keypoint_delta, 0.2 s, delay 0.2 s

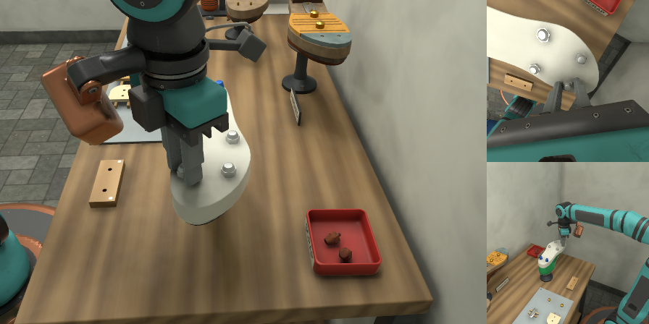R -64 319 357, 0 100 0, 65 0 -76, 24. Camera 1263, 1 66 75, 100 -1 0

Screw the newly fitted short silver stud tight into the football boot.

R500500500485500457513500543
